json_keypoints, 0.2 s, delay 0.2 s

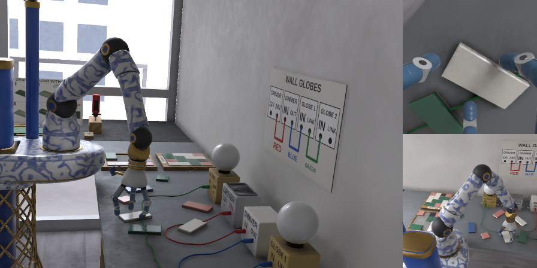R 295 -360 31, -10 -3 -99, 94 34 -10, 75, tips 0 -45 147, 39 23 147, -39 23 147. Base. Camera 114 -1829 638, 26 94 -22, 97 -25 8
{"arm": {"points": [306.7, -355.8, 150.2, 250.6, -375.8, 35.8, 339.2, -343.7, 26.0], "thumb": [0.0, -45.3, 146.8], "index": [39.1, 22.8, 146.8], "middle": [-39.4, 22.9, 146.9]}, "base": [0.0, 0.0, 0.000]}

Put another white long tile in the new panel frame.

{"arm": {"points": [307.4, -354.7, 146.0, 251.5, -374.6, 31.5, 340.0, -342.6, 21.8], "thumb": [0.0, -45.1, 146.8], "index": [38.6, 22.4, 146.9], "middle": [-40.0, 22.8, 146.5]}}
